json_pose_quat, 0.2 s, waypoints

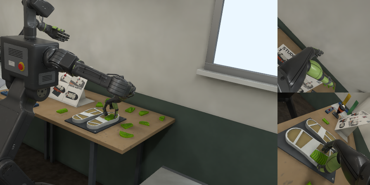R 372 -299 851, 0 1 -100, -8 100 1, 50, tips 16 14 124, 24 79 125, 7 80 125, -10 42 58, -22 41 53. L 518 269 1263, 43 -89 -16, -78 -45 43, 96, tips 15 12 123, 21 -106 124, 4 -106 125, -13 -107 122, -28 -104 102. Base. Camera -970 -1342 1545, 80 51 -30, 56 -82 9
{"right": {"position": [0.372, -0.299, 0.851], "rotation": [0.000, -0.039, 0.999, 0.004], "gripper": 0.050, "thumb": [0.016, 0.014, 0.124], "index": [0.024, 0.079, 0.125], "middle": [0.007, 0.080, 0.125], "ring": [-0.010, 0.042, 0.058], "little": [-0.022, 0.041, 0.053]}, "left": {"position": [0.518, 0.269, 1.263], "rotation": [0.460, 0.717, -0.253, 0.459], "gripper": 0.096, "thumb": [0.015, 0.012, 0.123], "index": [0.021, -0.106, 0.124], "middle": [0.004, -0.106, 0.125], "ring": [-0.013, -0.107, 0.122], "little": [-0.028, -0.104, 0.102]}, "base": [0.000, 0.000, 0.000]}

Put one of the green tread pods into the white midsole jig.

{"right": {"position": [0.371, -0.299, 0.858], "rotation": [0.001, -0.039, 0.999, 0.004], "gripper": 0.053, "thumb": [0.015, 0.013, 0.124], "index": [0.024, 0.081, 0.126], "ring": [-0.010, 0.041, 0.064], "little": [-0.021, 0.040, 0.057]}, "left": {"position": [0.517, 0.269, 1.263], "rotation": [0.459, 0.717, -0.253, 0.459]}}
